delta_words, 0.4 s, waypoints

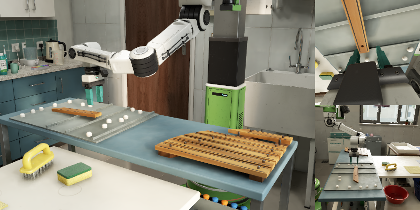R -281 382 1454, 5 100 -2, 54 0 84, 51. Base. Camera 470, 0 27 96, 100 0 0

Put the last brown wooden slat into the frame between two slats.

R left 98 down 10 away 40 tipaway 0 B500500500
